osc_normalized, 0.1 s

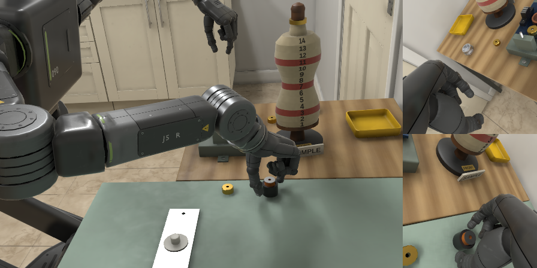R 570 -235 25, 0 0 -100, 71 70 0, 25, tips 15 19 124, 15 75 125, 7 43 73, -10 40 62, -21 38 56. L 457 241 139, 0 0 -100, -86 51 0, 16, tips 15 -25 125, 15 -68 126, 7 -43 74, -10 -40 66, -21 -39 59. Base. Camera 560 -923 518, -14 87 -48, 99 10 -10

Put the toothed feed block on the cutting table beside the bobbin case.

[0.000, 0.000, 0.000, 0.000, 0.000, 0.000, 0.47, 0.000, 0.000, 0.000, 0.000, 0.000, 0.000, 0.000, 0.000, 0.000, 0.000, 0.000, 0.007, 0.000, 0.000, 0.000, 0.000, 0.000, 0.000, 0.000, 0.000, 0.000, 0.67, 0.000, 0.000, 0.000, 0.000, 0.000, 0.000, 0.000, 0.000, 0.000, 0.000, 0.000, 0.000, 0.000, 0.000, 0.000, 0.000, 0.000, 0.000]
